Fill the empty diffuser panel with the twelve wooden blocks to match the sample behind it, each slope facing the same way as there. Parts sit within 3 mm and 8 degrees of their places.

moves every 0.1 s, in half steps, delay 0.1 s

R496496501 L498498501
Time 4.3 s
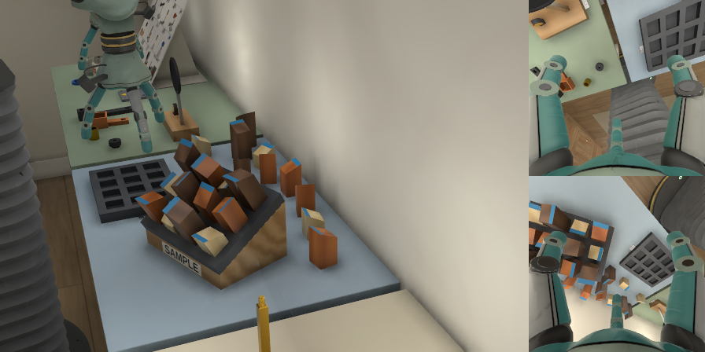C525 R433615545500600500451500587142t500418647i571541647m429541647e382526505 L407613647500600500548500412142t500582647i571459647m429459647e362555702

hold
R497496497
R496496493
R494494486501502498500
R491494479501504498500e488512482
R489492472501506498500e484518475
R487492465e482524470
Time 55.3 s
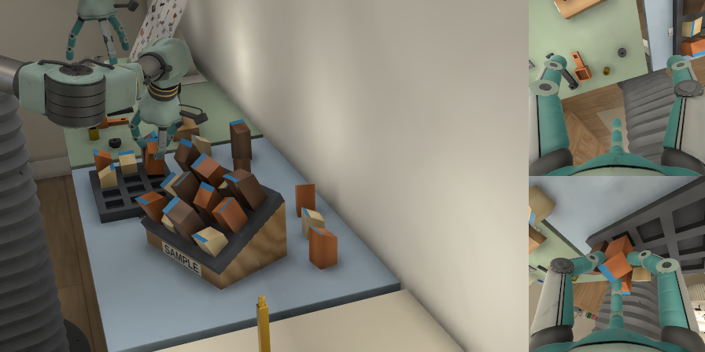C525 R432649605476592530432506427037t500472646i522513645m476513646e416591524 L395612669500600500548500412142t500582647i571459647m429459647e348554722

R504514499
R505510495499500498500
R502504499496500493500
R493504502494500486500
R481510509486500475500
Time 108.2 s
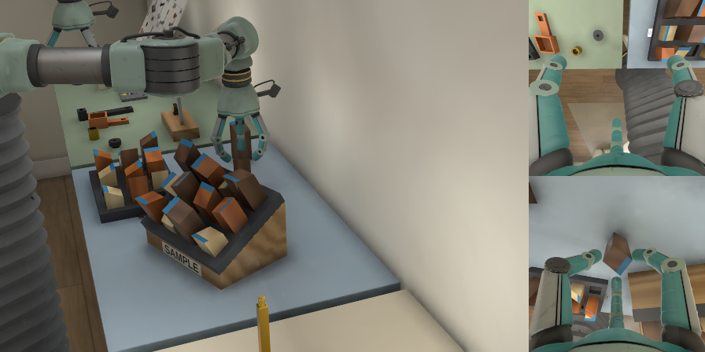C525 R480648587500600500504500400050t500467647i529516647m471516647e456579522 L387612646500600500574500433142t500582647i571459647m429459647e325554681

R496530499t500505500i495498500m506497500
Rt500505500i495497500m504498499
R498506499t500502499i496498499m505497498
Rt500504498i493496497m508496497
hold
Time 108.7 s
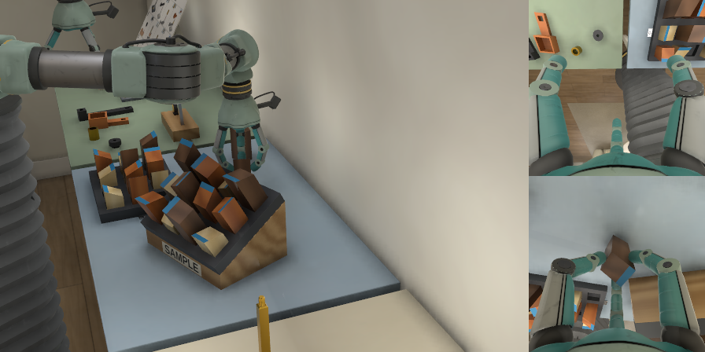C525 R480653587500600500504500400038t500474646i525514647m476513647e456582522 L387612646500600500574500433142t500582647i571459647m429459647e325554681

hold
hold
R484480498500512500500
R468462495498528501500i494498498
R434446490494560507500
R401442482492590512500
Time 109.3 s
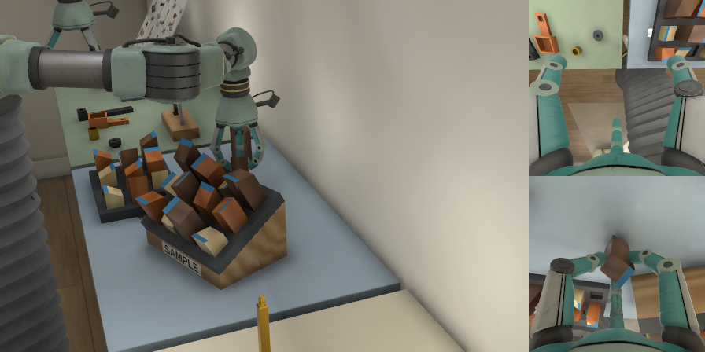C525 R477650587499600499493499400037t500474645i524513646m476513646e456581521 L387612646500600500574500433142t500582647i571459647m429459647e325554681

R377444480493614517500
R363452476495626519500
R360462473496632520500
R360470473498630520500
R379478474501614519500
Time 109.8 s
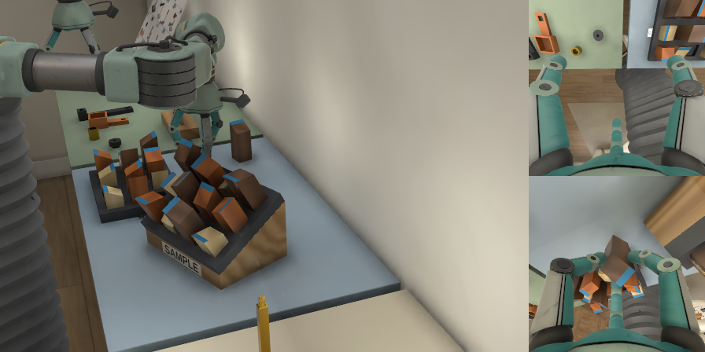C525 R453642582488599501426492433037t500474645i524513646m476513646e455582512 L387612646500600500574500433142t500582647i571459647m429459647e325554681

R404486481502590515500
R437502486501558511500i494499498
R466520495
R484528498
R494526500
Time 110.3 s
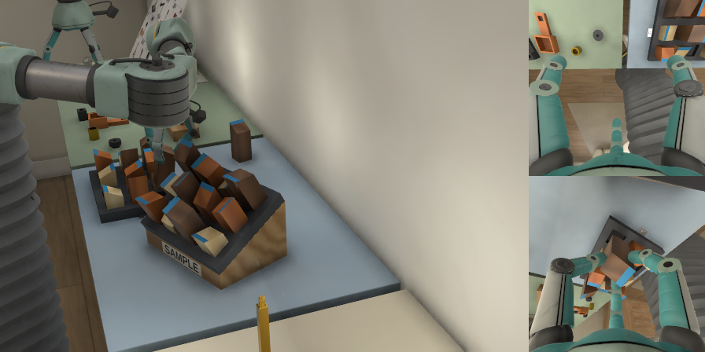C525 R441642580483598508407487467037t500474645i524513646m476513646e453585505 L387612646500600500574500433142t500582647i571459647m429459647e325554681

hold
hold
hold
hold
R498498499m508498497
hold
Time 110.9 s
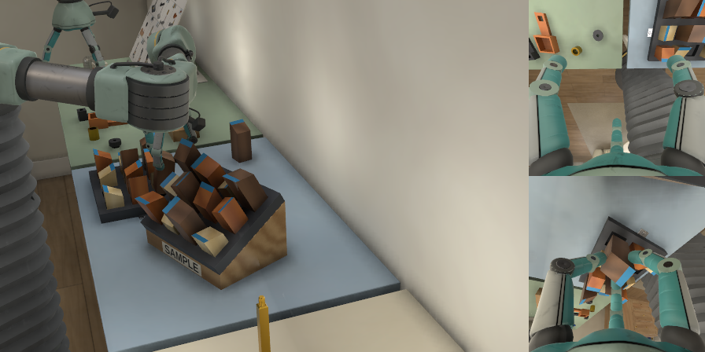C525 R441645580483598508406486467037t500474645i524513646m476513646e453587505 L387612646500600500574500433142t500582647i571459647m429459647e325554681

R498500499
R498508499502500501500t500502500
R498518499503500503500
R503518497
R507512496502500501500
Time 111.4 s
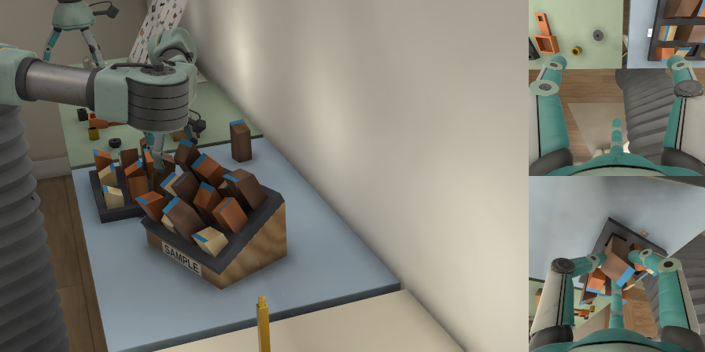C525 R441647580482598509407486467037t500474646i525513646m477513646e453588504 L387612646500600500574500433142t500582647i571459647m429459647e325554681

R503506497497500495500
R493504502493500488500e507494521
R478510510486500475500
R467518515483500466500t500501499i495499498m505498498
R469516514485500471500t500501500i498500500m502499500
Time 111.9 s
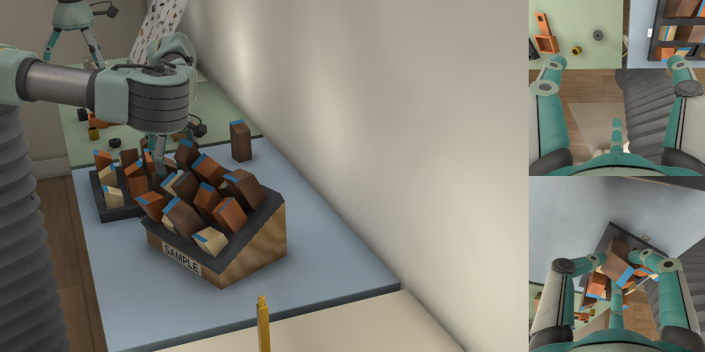C525 R441649580488599506406490468037t500474646i525513646m477513646e454588508 L387612646500600500574500433142t500582647i571459647m429459647e325554681

Rt500499500i501500500m499500500
R491502504496500491500t500498500i502501500m498501500
Rt500496500i503502500m497502500
Rt500495500i504502500m497502500
Ri502501500
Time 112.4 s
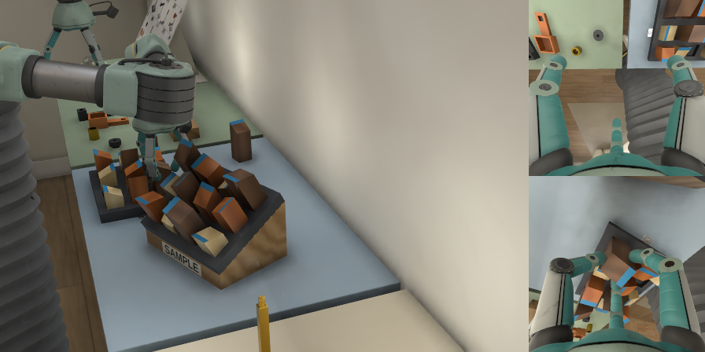C525 R438651581499600501405499468041t500472646i526514646m474514646e455588513 L387612646500600500574500433142t500582647i571459647m429459647e325554680

Rt500497500i501501500m498502500
Ri500501500
Rt500498500
hold
hold
R498476499
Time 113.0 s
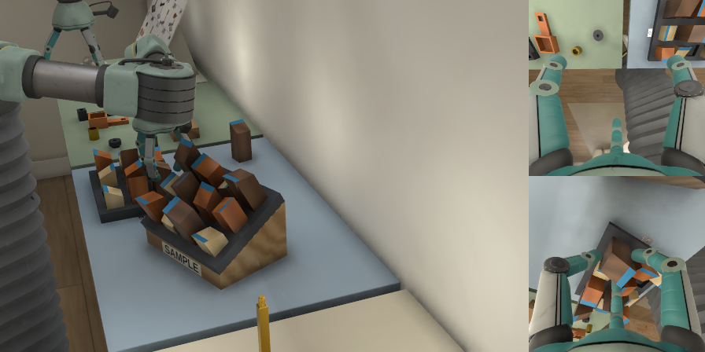C525 R438651581499600501405499468050t500467646i528516646m471516646e455588513 L387612646500600500574500433142t500582647i571459647m429459647e325554680

R498452501
R499416504
R505396512
R525406536500496500500
R549432570500492500500
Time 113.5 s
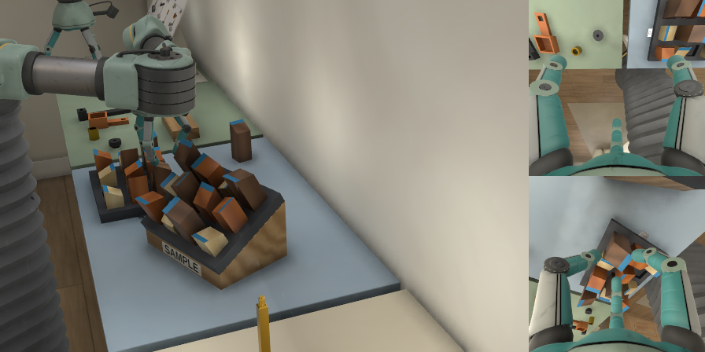C525 R439639583499600501405499468050t500467646i529516646m471516646e455582514 L387612646500600500574500433142t500582647i571459647m429459647e325554680

R571466601500488500500
R586490622498486499500
R593506632499486498500
R597512636501484498500
R599514636501484496500
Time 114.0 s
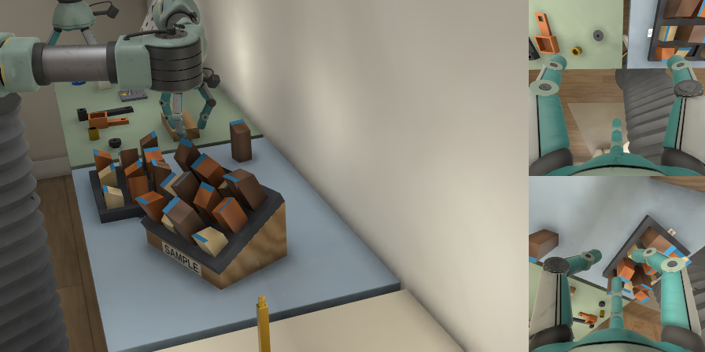C525 R454636604498600500408498460050t500467646i529516646m471516646e457579534 L387613646500600500574500433142t500582647i571459647m429459647e325554680

R597514634501484498500
R593512626501486496500
R587512618501486496500
R575510602501488496500
R561508584501490496500
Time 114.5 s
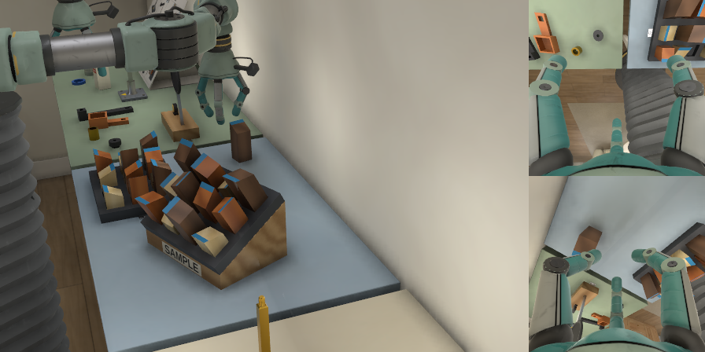C525 R470639626498600500412498452050t500467646i529516646m471516646e453578555 L387612646500600500574500433142t500582647i571459647m429459647e325554680

R541510560
R523514536
R510516515
R501514502
hold
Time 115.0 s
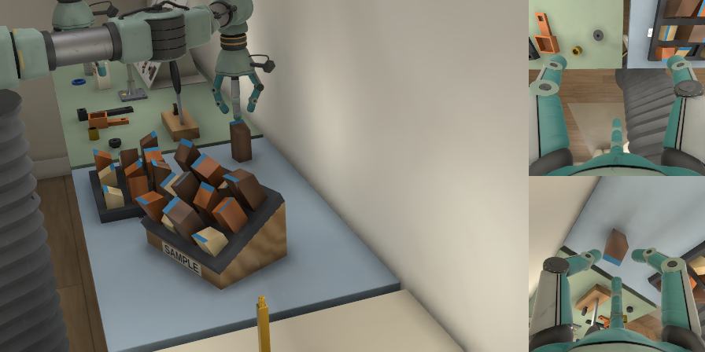C525 R477641636499600500414499449050t500467646i529516646m471516646e446579572 L387612646500600500574500433142t500582647i571459647m429459647e325554680

hold
R496498499
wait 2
R497518497
R497538497500498500500
R497554497
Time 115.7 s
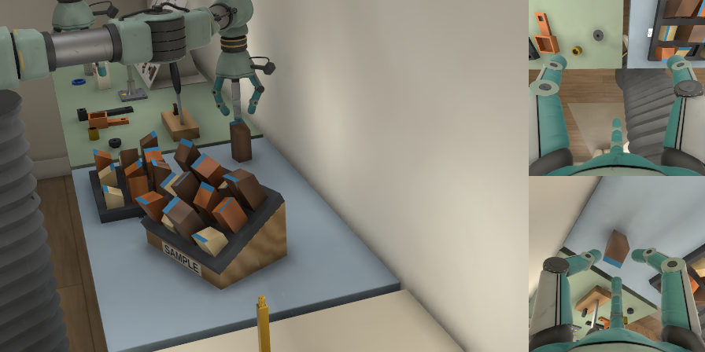C525 R477642636500600500414500449050t500467646i529516646m471516646e445580573 L387612646500600500574500433142t500582647i571459647m429459647e325554680

R497556497t500503500i497499500m503498500
R496546499i496498500m504498500
R496532499t500503500m504498500
Rt500503500i496498500m504498500
Rt500503501i496498500m504498500
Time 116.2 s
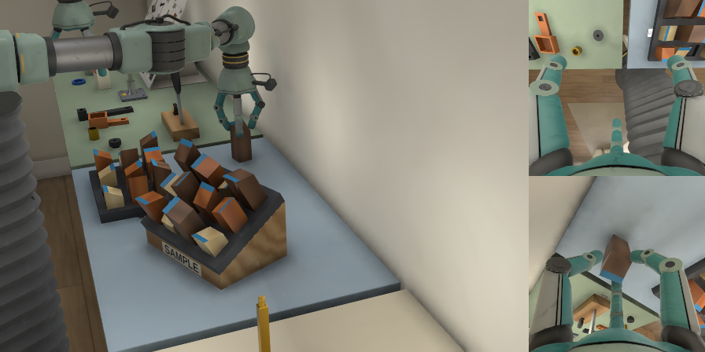C525 R478653636500600500414500448043t500470646i525515646m475514646e444586574 L387612646500600500574500433142t500582647i571459647m429459647e325554680

Rt500503501i500501500m500501500
Rt500501501i499500500m501500500
Rt500502499i495497498m505498498
Rt500503498i492496497m508496497
Ri492496497m508496497
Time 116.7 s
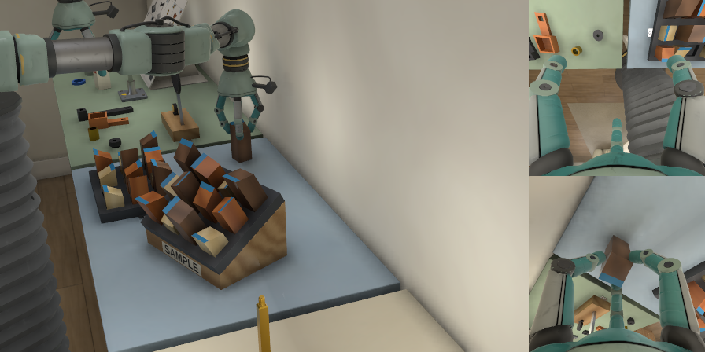C525 R478653636500600500414500448038t500473646i525513646m476513646e444586574 L387612646500600500574500433142t500582647i571459647m429459647e325554680

Rt500504499i491496498m509496498
R495496496
Rm508497498
hold
hold
R486480490
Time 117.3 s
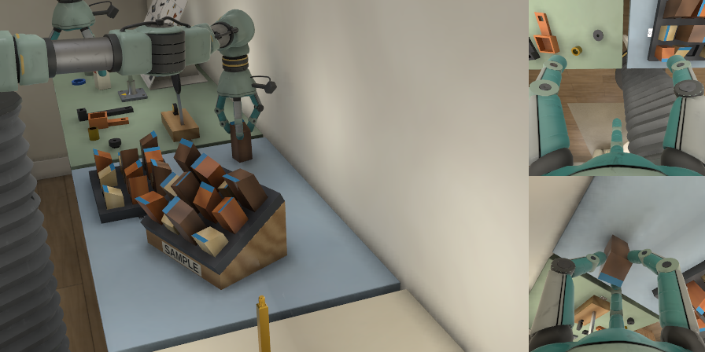C525 R477653636500600500414500448037t500474646i524512647m476512647e444586574 L387612646500600500574500433142t500582647i571459647m429459647e325554680

R475462478502502501500m509497497
R451442461501504502500
R427432442503508505500
R405430425502510509500
R388430412501510511500
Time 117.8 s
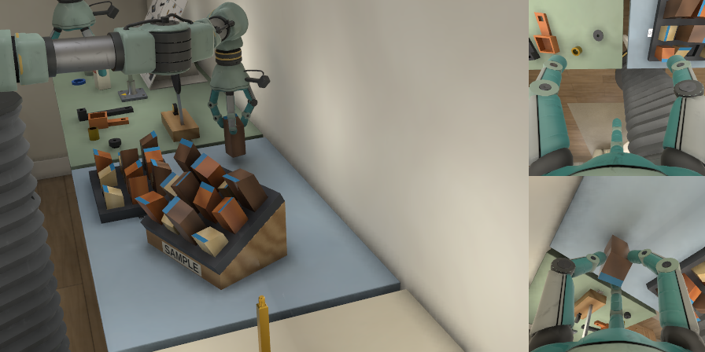C525 R471646631499600501413499450037t500474646i524512647m476512647e451582560 L387612646500600500574500433142t500582647i571459647m429459647e325554680

R378432403503510511500
R371434399503512511500
R367434398503512511500
R367434398503512513500
R367436398503512513500
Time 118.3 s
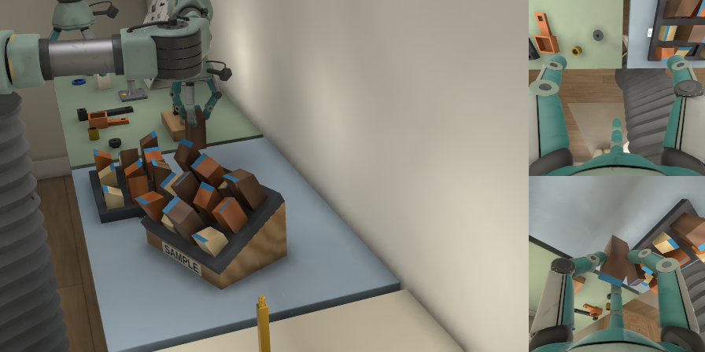C525 R451635615493600504410496456037t500474646i524512647m476512647e456579543 L387612646500600500574500433142t500582647i571459647m429459647e325554680

R367436396503512513500
R367440396503512511500
R365444395503512511500
R374462402503510511500
R386488412501510511500
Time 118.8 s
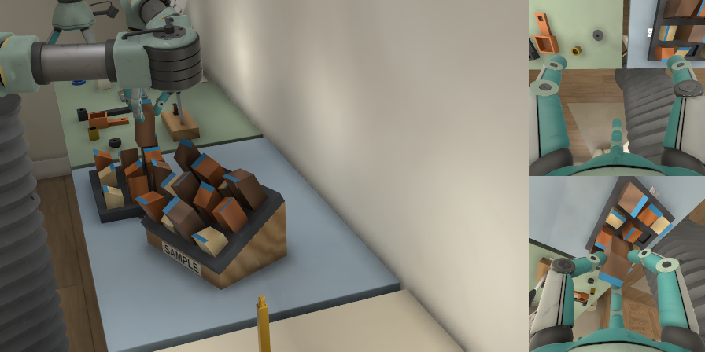C525 R425623594487599508407490463037t500474646i524512647m476512647e457578524 L387612646500600500574500433142t500582647i571459647m429459647e325554681

R413534434502508509500
R445578459
R471602479
R486598492
R492582498
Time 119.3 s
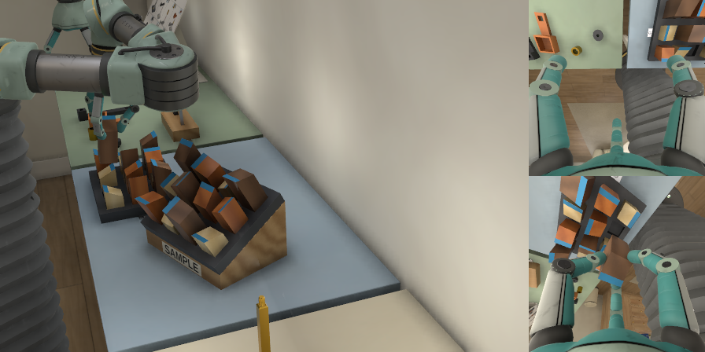C525 R412630584483598509407487467037t500474646i524512647m476512647e456584519 L387612646500600500574500433142t500582647i571459647m429459647e325554680

R494564498
R496548501
R496536499
R498522499t500503499i491497497m509498497
hold
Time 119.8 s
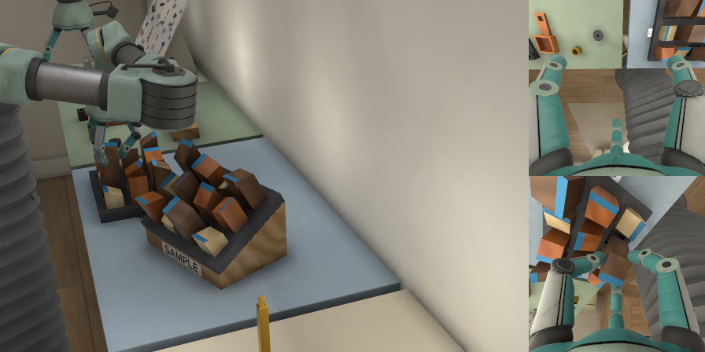C525 R411643583482598509407486467037t500474646i524512647m476512647e455592517 L387612646500600500574500433142t500582647i571459647m429459647e325554680

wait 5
R498498501
hold
hold
R498498501
hold
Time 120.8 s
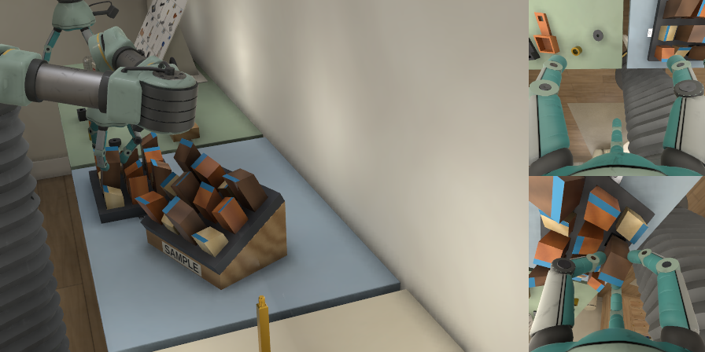C525 R412645584482598509407486467037t500474646i524512647m477513647e454592517 L387612646500600500574500433142t500582647i571459647m429459647e325554680

hold
R497498503498500501500
R496500507
R496508507
R497514503498500501500
R502514499t500502499i490498496
R506510493
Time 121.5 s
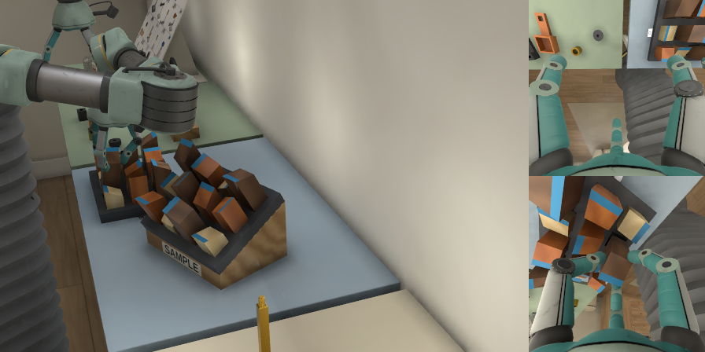C525 R411647584481598508407485467037t500474646i524512647m477513647e454594518 L387612646500600500574500433142t500582647i571459647m429459647e325554680

R503506497497500495500
R494506500493500488500
R479512509486500475500
R468518516483500466500t500502500i493498498m507498498e507496616
R469516514486500469500t500501500i498499499m502499499
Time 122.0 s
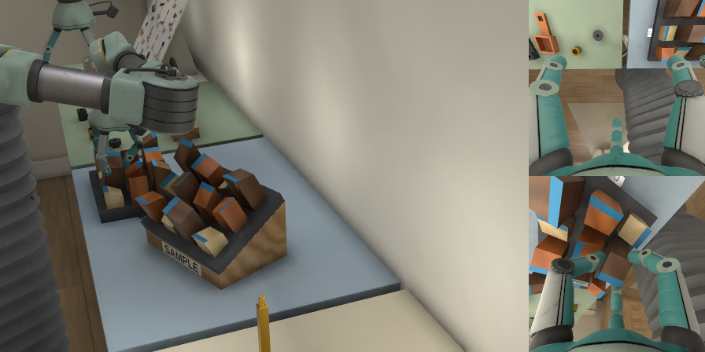C525 R412649584486599505406488468037t500474646i524513646m476513646e455594521 L387612646500600500574500433142t500582647i571459647m429459647e325554680

Rt500499500i501500500m499500500
Rt500498500i502501500m498501500
Rt500496500i503502500m498502500
Rt500495500i503502500m497503500
Ri503503500m496503500
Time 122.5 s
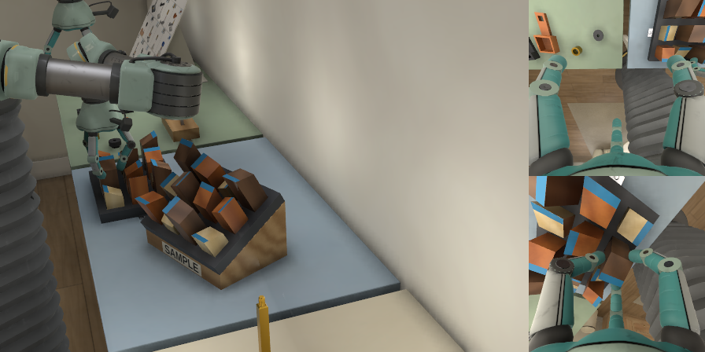C525 R408651586499600499405499468041t500472646i526513647m474513647e455593534 L387612646500600500574500433142t500582647i571459647m429459647e325554681

R498498501t500497500
hold
hold
Rm500501500
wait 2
R498476499
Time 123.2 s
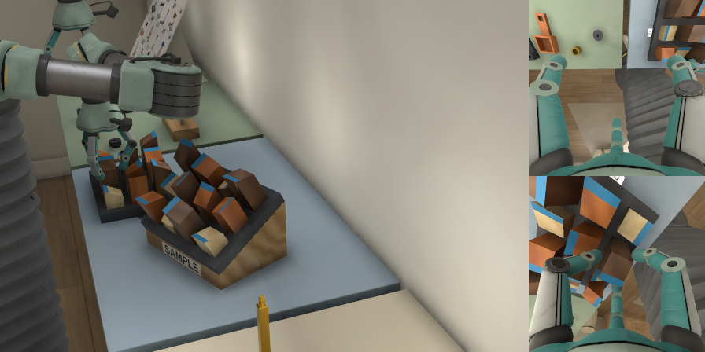C525 R408651586499600499405499468050t500467646i529516647m471517647e455593534 L387612646500600500574500433142t500582647i571459647m429459647e325554680

R498450499t500495500i504503500m496502500
R498406499t500487500i511507500m489506500
R498370499t500481500i516510500m484509500
R496352499
R496354499t500491500
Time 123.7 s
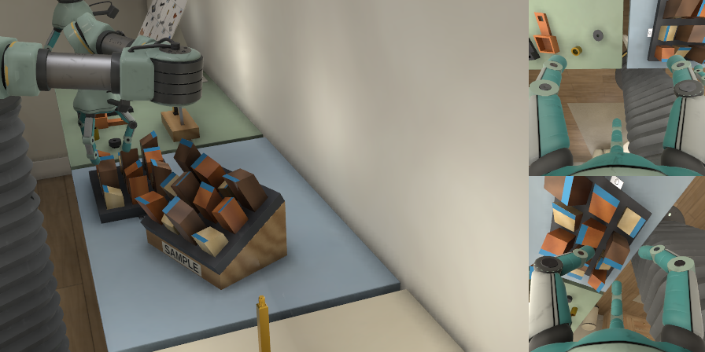C525 R409638586499600500405499468077t500453646i540523647m460523647e456587535 L387612646500600500574500433142t500582647i571459647m429459647e325554680

R496380499
R496412499
R496446499
hold
hold
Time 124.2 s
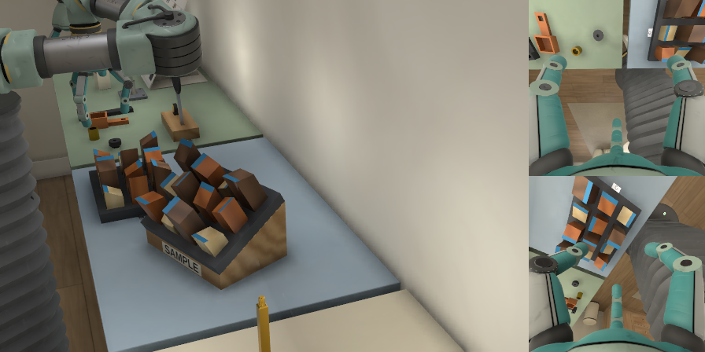C525 R409619586499600499405499468089t500447646i545526647m455526647e456573537 L387612646500600500574500433142t500582647i571459647m429459647e325554680

hold
hold
hold
hold
hold
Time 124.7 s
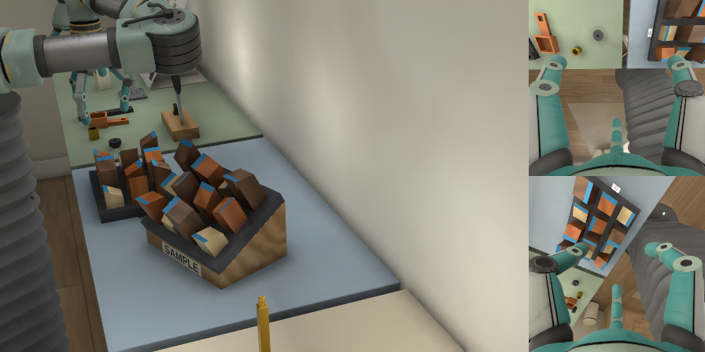C525 R409619586499600499405499468089t500447646i545526647m455526647e456573537 L387612646500600500574500433142t500582647i571459647m429459647e325554680

hold
hold
hold
hold
hold
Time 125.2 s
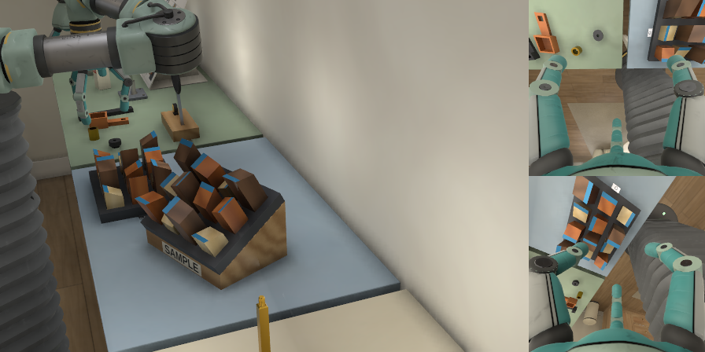C525 R409619586499600499405499468089t500447646i545526647m455526647e456573537 L387612646500600500574500433142t500582647i571459647m429459647e325554680

done
